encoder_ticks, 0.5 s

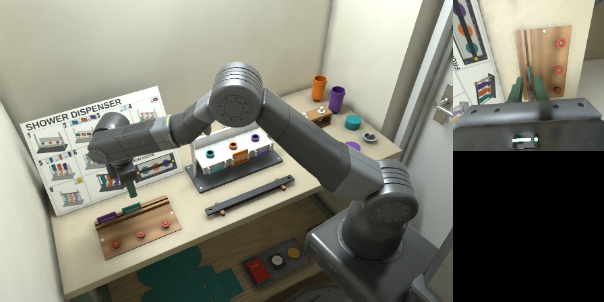R joints -50 60 49 0 71 -33, 542 475 107, -1 -1 -100, -99 12 1, 22. Torso joints 511. Base. Camera -230 614 907, 63 -39 -67, -54 -84 -3
1479,2736,2601,2050,2860,1668,22,511,0,0,2048

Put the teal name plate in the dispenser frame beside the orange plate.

1472,2774,2581,2051,2838,1675,22,511,0,0,2048
